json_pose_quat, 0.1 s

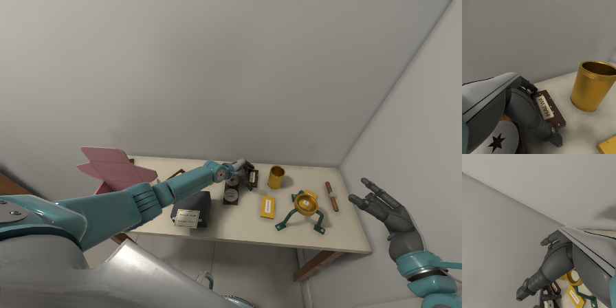R 433 -130 1118, 44 89 13, 86 -37 -37, 72, tips 15 -12 123, 16 105 124, 6 44 74. L 582 163 809, 17 -61 -77, -96 -28 0, 73, tips 16 13 123, 16 -105 124, 6 -44 74. Base. Camera 108 35 1469, 62 30 -73, 43 -90 0
{"right": {"position": [0.433, -0.130, 1.118], "rotation": [0.511, -0.614, -0.237, -0.553], "gripper": 0.072, "thumb": [0.015, -0.012, 0.123], "index": [0.016, 0.105, 0.124], "middle": [0.006, 0.044, 0.074]}, "left": {"position": [0.582, 0.163, 0.809], "rotation": [0.202, 0.753, -0.566, 0.268], "gripper": 0.073, "thumb": [0.016, 0.013, 0.123], "index": [0.016, -0.105, 0.124], "middle": [0.006, -0.044, 0.074]}, "base": [0.000, 0.000, 0.000]}

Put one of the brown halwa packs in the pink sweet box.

{"right": {"rotation": [0.511, -0.614, -0.236, -0.553], "index": [0.016, 0.106, 0.124], "middle": [0.006, 0.043, 0.075]}, "left": {"position": [0.582, 0.162, 0.807], "rotation": [0.202, 0.753, -0.566, 0.266], "gripper": 0.071, "thumb": [0.015, 0.011, 0.123], "index": [0.015, -0.105, 0.124], "middle": [0.006, -0.044, 0.075]}}
